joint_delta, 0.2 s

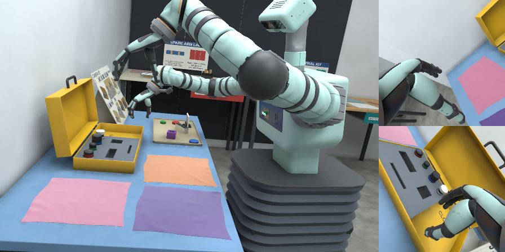R joints 29 72 -12 109 88 -80 40, 515 -355 138, 1 0 -100, 97 25 1, 52, tips 12 6 105, 18 71 106, 3 72 106. L joints 100 60 -52 99 113 -117 98, 548 153 372, 0 0 -100, -100 0 0, 81, tips 13 10 103, 18 -89 104, 3 -90 105. Torso joints 223. Base. Camera 566 955 488, -19 -94 -28, -98 17 11

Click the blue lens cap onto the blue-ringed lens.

R379546589565535533466501t500500500i500500500m500500500 L500500500500499500500500 B500500500
